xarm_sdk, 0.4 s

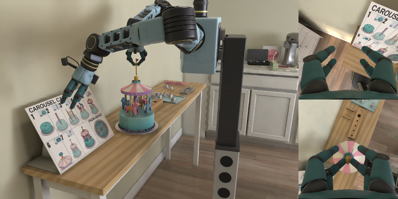R 399 -135 1239, 15 -47 -87, -97 -25 -3, 42, tips 19 -29 131, 19 29 131, -19 11 130, -19 -12 130. L 447 455 1193, 49 13 -87, 26 -97 0, 61, tips 19 39 131, 19 -39 131, -19 -39 131, -19 39 131. Base. Camera -85 1294 1483, 27 -92 -29, -96 -28 0
right.set_servo_cartesian([398.9, -134.6, 1238.7, -178.1, -29.6, -76.6])
right.set_gripper_position(321)
right.move_thumb(18.6, -28.9, 130.9)
right.move_index(18.6, 29.5, 131.3)
right.move_middle(-18.6, 11.5, 129.8)
right.move_ring(-18.6, -12.1, 130.4)
left.set_servo_cartesian([447.1, 454.8, 1193.4, 179.8, -30.1, 14.9])
left.set_gripper_position(465)
left.move_thumb(18.7, 38.7, 131.1)
left.move_index(18.6, -38.6, 131.1)
left.move_middle(-18.6, -39.2, 131.0)
left.move_ring(-18.6, 38.9, 131.4)
base.move(0.0, 0.0, 0.0)

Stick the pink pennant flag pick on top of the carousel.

right.set_servo_cartesian([399.4, -132.4, 1232.4, -178.1, -29.6, -76.6])
right.set_gripper_position(318)
right.move_middle(-18.6, -1.7, 124.3)
right.move_ring(-18.6, 1.7, 124.7)
left.set_servo_cartesian([447.3, 454.9, 1193.3, 179.9, -30.1, 14.8])
left.set_gripper_position(466)
left.move_thumb(18.7, 38.5, 131.1)
left.move_index(18.6, -38.4, 131.2)
left.move_middle(-18.6, -39.8, 131.3)
left.move_ring(-18.6, 38.6, 131.4)
